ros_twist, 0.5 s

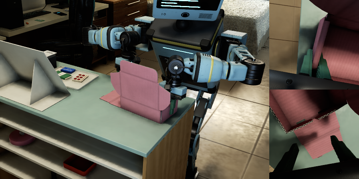R 505 -119 82, 13 -1 -99, 94 -30 12, 73. L 551 134 31, 10 0 -100, -10 -100 -1, 9. Base. Camera 1686 597 726, -78 -44 -44, -50 86 3

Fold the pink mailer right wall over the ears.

right_twist: {linear: {x: 0.002, y: -0.061, z: -0.011}, angular: {x: 0.12, y: 0.03, z: -0.67}}
right_gripper: {position: 0.045}
left_twist: {linear: {x: 0.000, y: 0.000, z: 0.025}, angular: {x: 0.00, y: 0.00, z: 0.00}}
left_gripper: {position: 0.000}
cmd_vel: {linear: {x: 0.000, y: 0.000}, angular: {z: 0.000}}
